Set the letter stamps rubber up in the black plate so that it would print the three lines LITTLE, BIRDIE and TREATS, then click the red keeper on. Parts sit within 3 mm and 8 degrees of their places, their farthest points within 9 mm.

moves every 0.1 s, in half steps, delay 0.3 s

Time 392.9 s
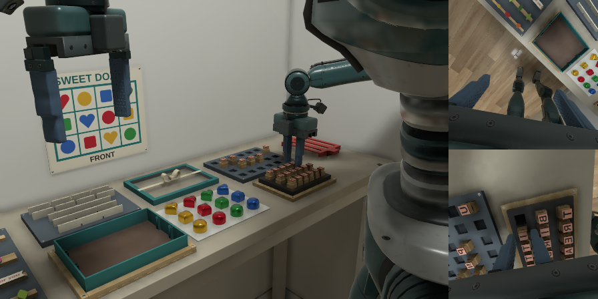C518 R547589488500600500565500424026e618517473 L463529358500600500534500594110e464480283

R397500529e403540525
R397502529e398546513
R403504527
R430506520
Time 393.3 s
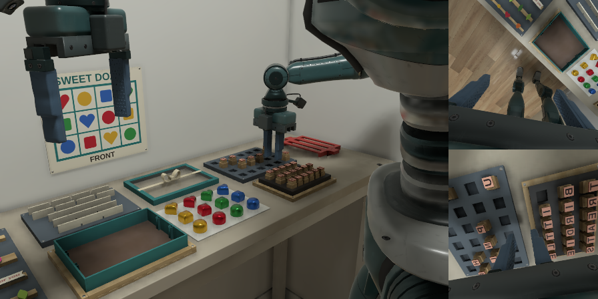C518 R532588493501600500565499424026e607519480 L463529358500600500534500594110e464480283

R459506510
R484504505
hold
hold
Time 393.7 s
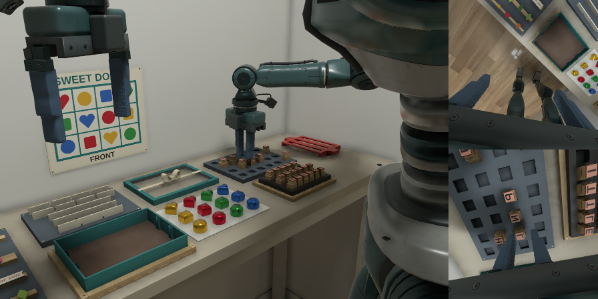C518 R515589497501600499565499424026e588527481 L463529358500600500534500594110e464480283

hold
hold
hold
R502500500
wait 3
R500510500
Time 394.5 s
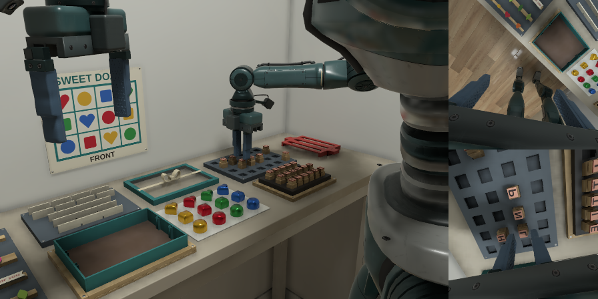C518 R514589498500600500565499424026e586528481 L463529358500600500534500594110e464480283

R500520500
R500528500
R500528500
R500520500
R500510500
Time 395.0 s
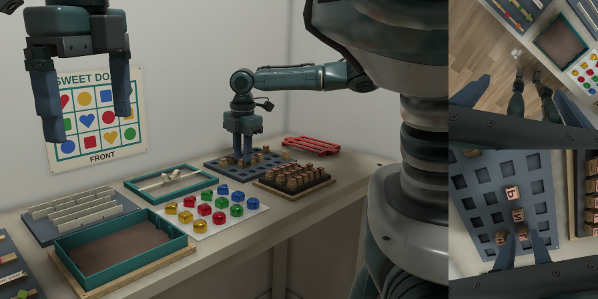C518 R514592498501600500565499424026e586528481 L463529358500600500534500594110e464480283

hold
R500502500
R500500500500502500473
hold
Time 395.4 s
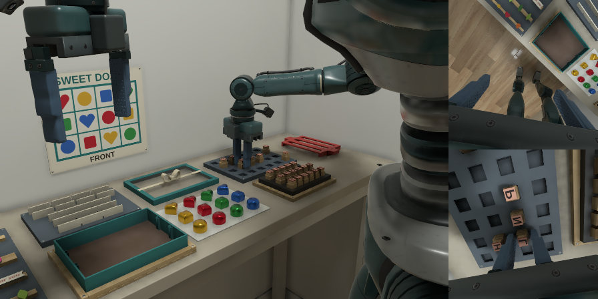C518 R514596498500600500565500424026e585530479 L463529358500600500534500594110e464480283

hold
hold
R500498500
R500490500
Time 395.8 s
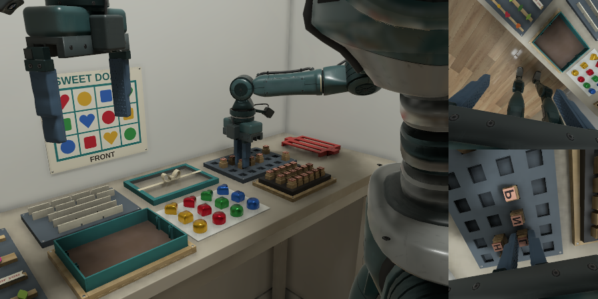C518 R514596498500600500565500424017e585530479 L463529358500600500534500594110e464480283

R500476500
R502454500
R510442499
R533454495
